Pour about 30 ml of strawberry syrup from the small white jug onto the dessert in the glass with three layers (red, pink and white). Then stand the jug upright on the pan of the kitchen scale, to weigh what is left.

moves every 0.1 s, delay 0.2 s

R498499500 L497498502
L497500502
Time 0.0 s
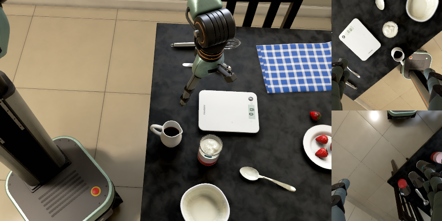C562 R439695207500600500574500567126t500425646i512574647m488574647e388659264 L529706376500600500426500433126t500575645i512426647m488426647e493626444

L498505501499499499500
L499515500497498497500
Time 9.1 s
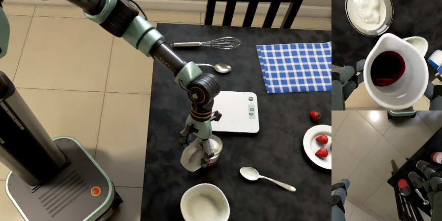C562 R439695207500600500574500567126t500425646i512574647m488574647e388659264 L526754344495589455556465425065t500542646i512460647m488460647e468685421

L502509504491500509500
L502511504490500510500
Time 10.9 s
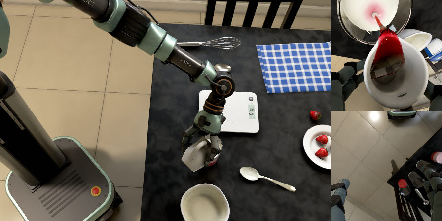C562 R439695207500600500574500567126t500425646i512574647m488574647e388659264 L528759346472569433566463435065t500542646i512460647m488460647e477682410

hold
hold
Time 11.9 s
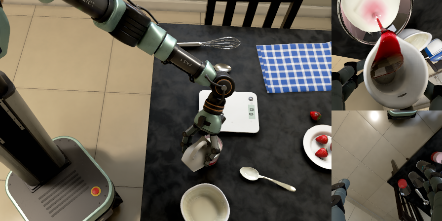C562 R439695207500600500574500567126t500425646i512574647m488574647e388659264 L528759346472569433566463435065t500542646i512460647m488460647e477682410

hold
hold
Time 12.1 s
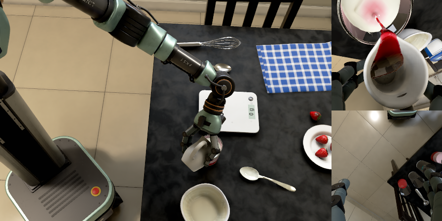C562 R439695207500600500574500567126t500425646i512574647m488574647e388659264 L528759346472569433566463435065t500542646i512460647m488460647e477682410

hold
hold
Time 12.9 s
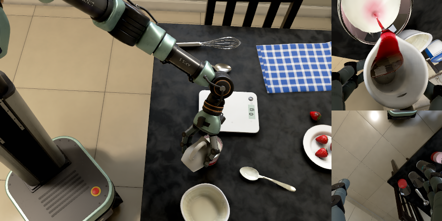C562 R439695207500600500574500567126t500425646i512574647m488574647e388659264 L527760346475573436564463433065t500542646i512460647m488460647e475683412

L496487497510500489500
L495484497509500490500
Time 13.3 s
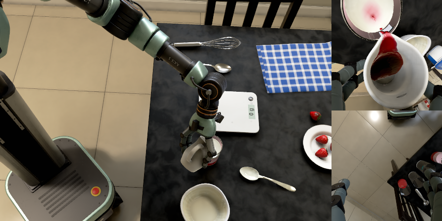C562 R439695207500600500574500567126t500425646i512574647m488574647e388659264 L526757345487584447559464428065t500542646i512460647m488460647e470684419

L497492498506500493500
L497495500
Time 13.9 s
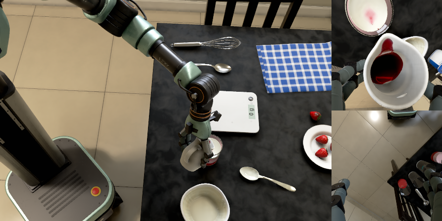C562 R439695207500600500574500567126t500425646i512574647m488574647e388659264 L526754344496589455555465424065t500542646i512460647m488460647e468685421

hold
L499498500500500499500
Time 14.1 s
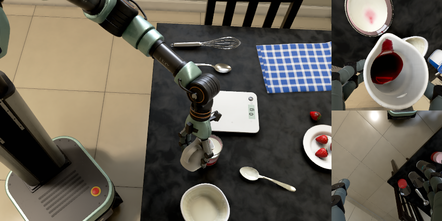C562 R439695207500600500574500567126t500425646i512574647m488574647e388659264 L526754344495589455555465425065t500542646i512460647m488460647e468685421

hold
hold
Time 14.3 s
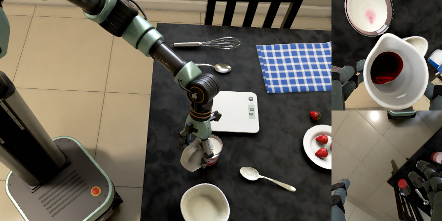C562 R439695207500600500574500567126t500425646i512574647m488574647e388659264 L526754344496589455555465425065t500542646i512460647m488460647e468685421

L498497501
hold
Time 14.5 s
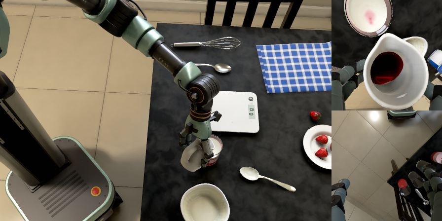C562 R439695207500600500574500567126t500425646i512574647m488574647e388659264 L526754344496589455555464424065t500542646i512460647m488460647e468685421

hold
hold
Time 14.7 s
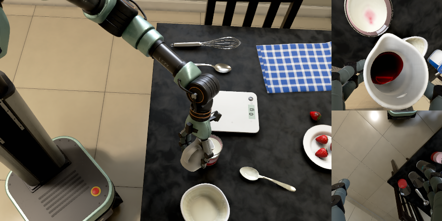C562 R439695207500600500574500567126t500425646i512574647m488574647e388659264 L526754344496589455555464424065t500542646i512460647m488460647e468685421

hold
hold
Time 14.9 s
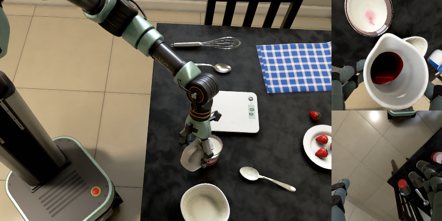C562 R439695207500600500574500567126t500425646i512574647m488574647e388659264 L526754344496589455555464425065t500542646i512460647m488460647e468685421

hold
hold
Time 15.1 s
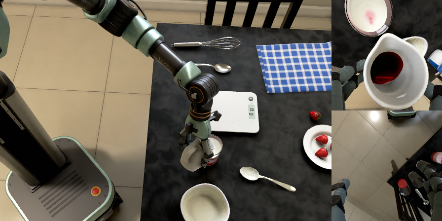C562 R439695207500600500574500567126t500425646i512574647m488574647e388659264 L526754344496589455555464424065t500542646i512460647m488460647e468685421

L500497502501501499500
L501496504502501498500
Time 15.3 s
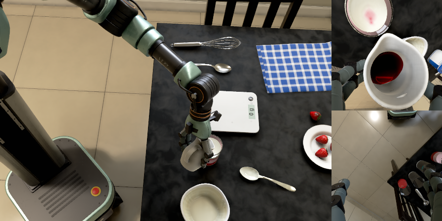C562 R439695207500600500574500567126t500425646i512574647m488574647e388659264 L526754344496589455555464424065t500542646i512460647m488460647e468685421

L503494508504502496500
L504493512506503494500
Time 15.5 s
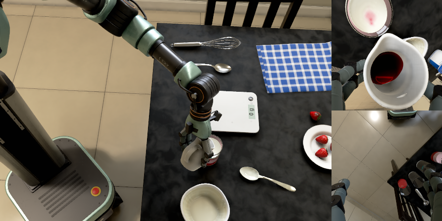C562 R439695207500600500574500567126t500425646i512574647m488574647e388659264 L526754345497590456554465424065t500542646i512460647m488460647e468684421

L507492517507504491500
L509491520508505489500
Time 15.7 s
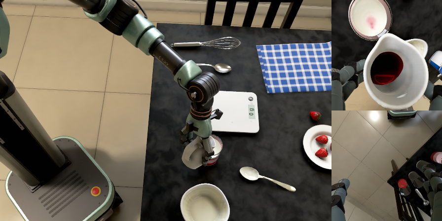C562 R439695207500600500574500567126t500425646i512574647m488574647e388659264 L527753348499592460551466421065t500542646i512460647m488460647e468684423

L511490525510507487500
L513491529511508487500
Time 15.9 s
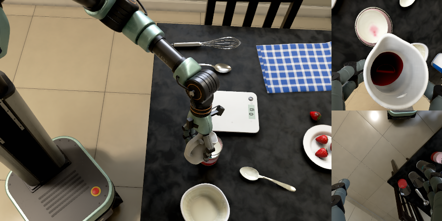C562 R439695207500600500574500567126t500425646i512574647m488574647e388659264 L529752350504593464547466419065t500542646i512460647m488460647e468683424

L516492533510509486500
L518494536509510486500
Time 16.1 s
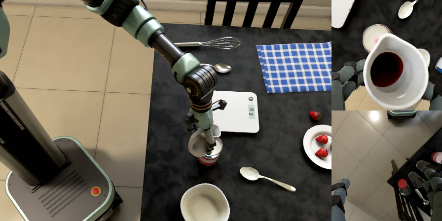C562 R439695207500600500574500567126t500425646i512574647m488574647e388659264 L533750357512595472538470413065t500542646i512460647m488460647e469680429

L518497539509511486500
L519499542508511485500
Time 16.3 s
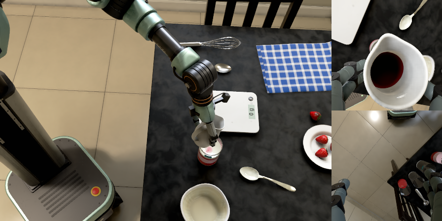C562 R439695207500600500574500567126t500425646i512574647m488574647e388659264 L536750363518595476531471409065t500542646i512460647m488460647e470679431

L519499542507511485500
L520500543507512485500
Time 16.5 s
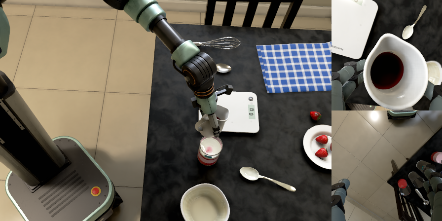C562 R439695207500600500574500567126t500425646i512574647m488574647e388659264 L541750373528594481518475405065t500542646i512460647m488460647e471672439

L520507542506512486500
L520517542505511487500
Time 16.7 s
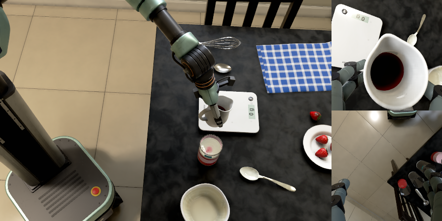C562 R439695207500600500574500567126t500425646i512574647m488574647e388659264 L546750382536591483508478403065t500542646i512460647m488460647e471667444

L517529536503508490500
L513539529502505493500
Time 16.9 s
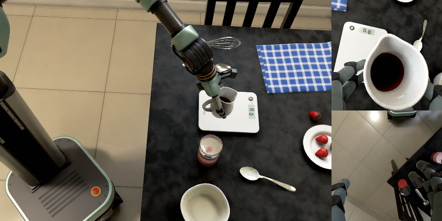C562 R439695207500600500574500567126t500425646i512574647m488574647e388659264 L551754391543588483497482402065t500542646i512460647m488460647e471665446

L509542520501504496500
L506540515501503497500
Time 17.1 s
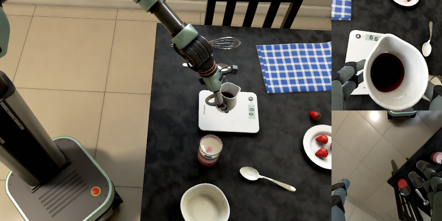C562 R439695207500600500574500567126t500425646i512574647m488574647e388659263 L555762398547586482492484402065t500542646i512460647m488460647e468670444

L503533508
L500526505
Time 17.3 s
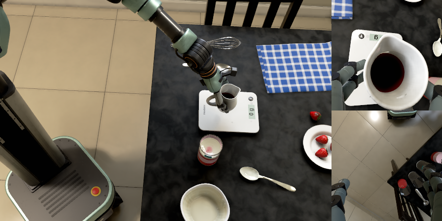C562 R439695207500600500574500567126t500425646i512574647m488574647e388659263 L556771401548585481489484402065t500542646i512460647m488460647e467676438

L499517501
L498511500
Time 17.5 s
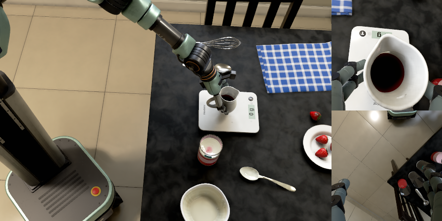C562 R439695207500600500574500567126t500425646i512574647m488574647e388659263 L557777402549585481489485402065t500542646i512460647m488460647e467679433

hold
L498500500
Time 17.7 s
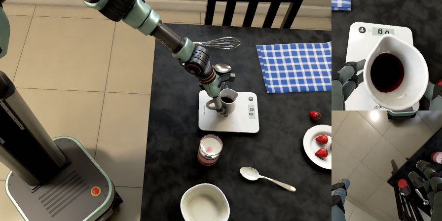C562 R439695207500600500574500567126t500425646i512574647m488574647e388659264 L557780402549585481489485402065t500542646i512460647m488460647e467681430

hold
L498499500500500500500
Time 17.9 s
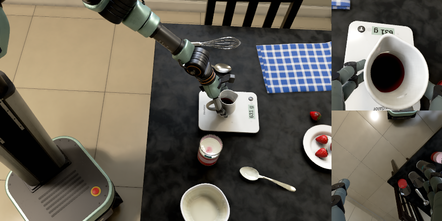C562 R439695207500600500574500567126t500425646i512574647m488574647e388659264 L557780402549585481489485402065t500542646i512460647m488460647e467681429

hold
L498500501t500481498i500515498m500516498
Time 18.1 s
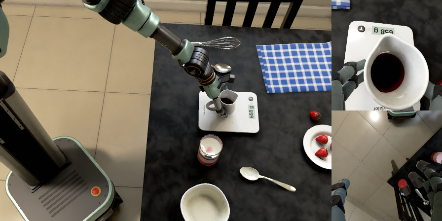C562 R439695207500600500574500567126t500425646i512574647m488574647e388659264 L557780402549585481489485402065t500543646i512460647m488460647e467681429

Lt500494500i500505500m500505500
Lt500501500i500499500m500499500
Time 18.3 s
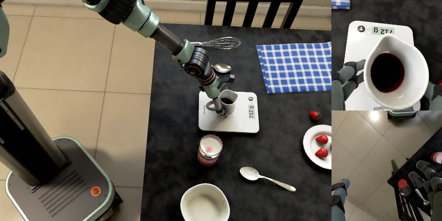C562 R439695207500600500574500567126t500425646i512574647m488574647e388659264 L557780402549585481489485402065t500543646i512460647m488460647e467681429

Lt500502500i500498500m500498500
Lt500502500i500497500m500497500
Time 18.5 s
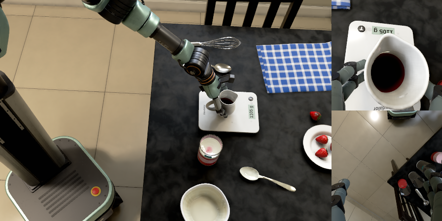C562 R439695207500600500574500567126t500425646i512574647m488574647e388659264 L557780402549585481489485402068t500544646i512459647m488460647e467681429

Lt500503500i500496500m500496500
Lt500512500i500488500m500488500
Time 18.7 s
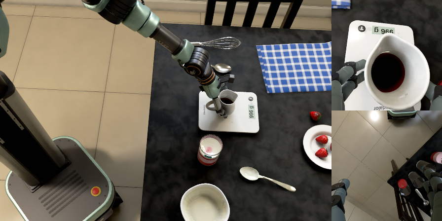C562 R439695207500600500574500567126t500425646i512574647m488574647e388659264 L557780402549585481489485402071t500546646i512458647m488458647e467681429

Lt500517500i500481500m500480500
Lt500524499i500478500m500477500
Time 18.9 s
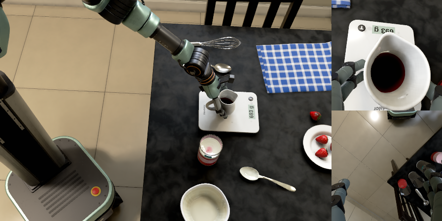C562 R439695207500600500574500567126t500425646i512574647m488574647e388659264 L557781402549585481489485402079t500550646i512454647m488454647e467681429

Lt500519499i500484500m500483500
Lt500510500i500490500m500490500
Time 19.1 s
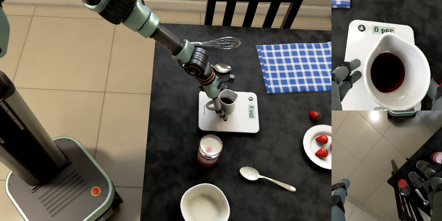C562 R439695207500600500574500567126t500425646i512574647m488574647e388659264 L557781402549585481489485402099t500560646i512443647m488443647e467681429

Lt500504500i500492499m500493499
hold
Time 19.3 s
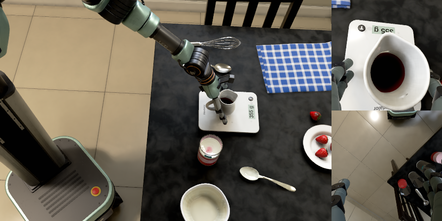C562 R439695207500600500574500567126t500425646i512574647m488574647e388659264 L557781402549585481489485402124t500573645i512432647m488431647e467681429

hold
Lm500499500
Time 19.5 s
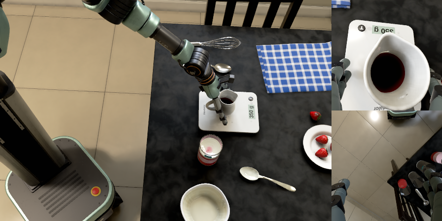C562 R439695207500600500574500567126t500425646i512574647m488574647e388659264 L557781402549585481489485402126t500574646i512427647m488428647e467681429

L499498500
hold
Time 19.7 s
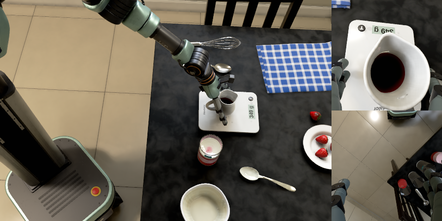C562 R439695207500600500574500567126t500425646i512574647m488574647e388659264 L557781402549585481489485402126t500575645i512426646m488426646e467681429

L498495500
L496492501
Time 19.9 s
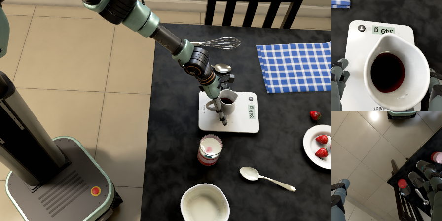C562 R439695207500600500574500567126t500425646i512574647m488574647e388659264 L557780402549585481489485402126t500575645i512426646m488426646e467681429

L493486502
L491480504
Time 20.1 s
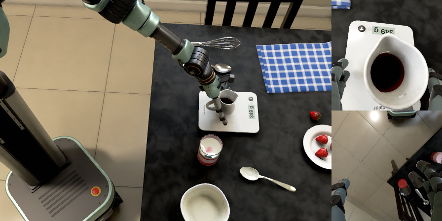C562 R439695207500600500574500567126t500425646i512574647m488574647e388659264 L556779402549585481489485402126t500575645i512426646m488426647e467681431

L489472505
L486468505
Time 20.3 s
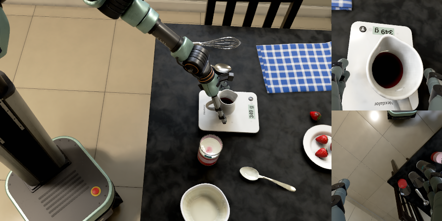C562 R439695207500600500574500567126t500425646i512574647m488574647e388659263 L555777403549585481489485402126t500575645i512426646m488426647e466680433

L485466505
L486467505
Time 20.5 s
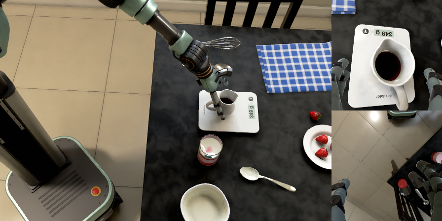C562 R439695207500600500574500567126t500425646i512574647m488574647e388659263 L552769404549585482489485402126t500575645i512426646m488426647e465673443

L487471504
L489477502
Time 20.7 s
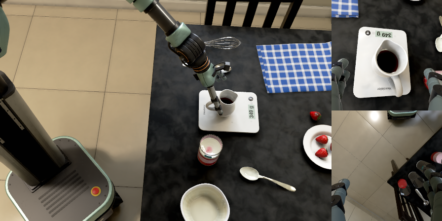C562 R439695207500600500574500567126t500425646i512574647m488574647e388659263 L550764405549585482489485402126t500575645i512426646m488426647e466669447

L492483502
L495488501
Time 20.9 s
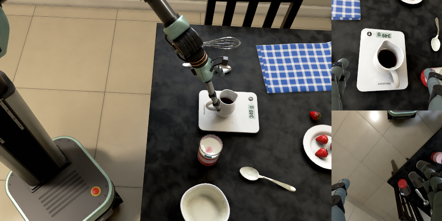C562 R439695207500600500574500567126t500425646i512574647m488574647e388659263 L548758406549585482489485402126t500575645i512426646m488426647e469658453

hold
hold
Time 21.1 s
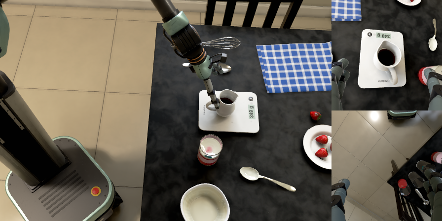C562 R439695207500600500574500567126t500425646i512574647m488574647e388659263 L547756406549585481489485402126t500575645i512426646m488426647e471654455

hold
L498498501
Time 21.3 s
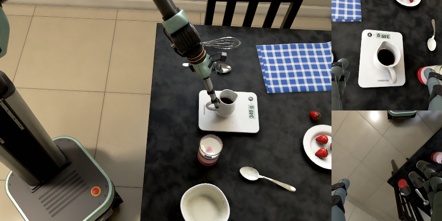C562 R439695207500600500574500567126t500425646i512574647m488574647e388659263 L547755406549585481489485402126t500575645i512426646m488426647e471653455

hold
hold
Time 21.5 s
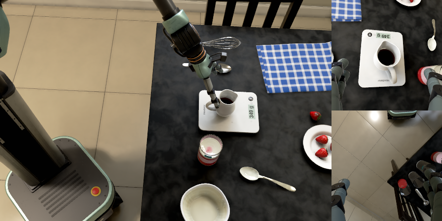C562 R439695207500600500574500567126t500425646i512574647m488574647e388659263 L547755406549585481489485402126t500575645i512426646m488426647e471653455

hold
hold
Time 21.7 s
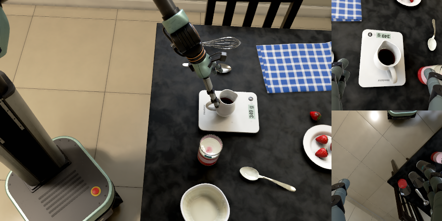C562 R439695207500600500574500567126t500425646i512574647m488574647e388659263 L546755406549585481489485402126t500575645i512426646m488426647e471653455

hold
hold
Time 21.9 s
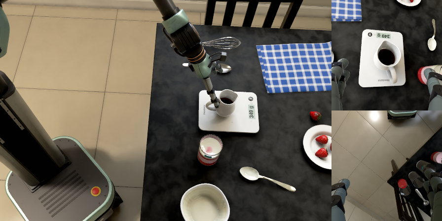C562 R439695207500600500574500567126t500425646i512574647m488574647e388659263 L546755406549585481489485402126t500575645i512426646m488426647e471653455

hold
hold
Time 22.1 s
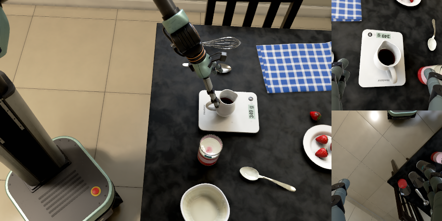C562 R439695207500600500574500567126t500425646i512574647m488574647e388659263 L547755406549585481489485402126t500575645i512426646m488426647e471653455

hold
hold
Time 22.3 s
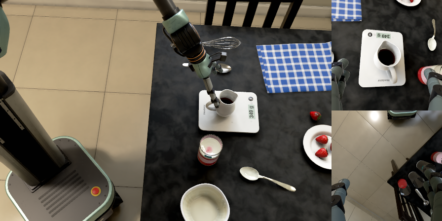C562 R439695207500600500574500567126t500425646i512574647m488574647e388659263 L547755406549585481489485402126t500575645i512426646m488426647e471653455

hold
hold
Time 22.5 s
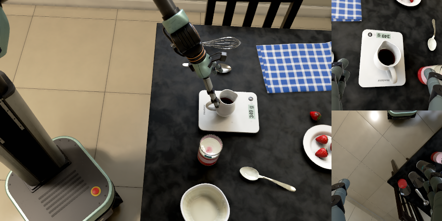C562 R439695207500600500574500567126t500425646i512574647m488574647e388659263 L547755406549585481489485402126t500575645i512426646m488426647e471653455

hold
hold
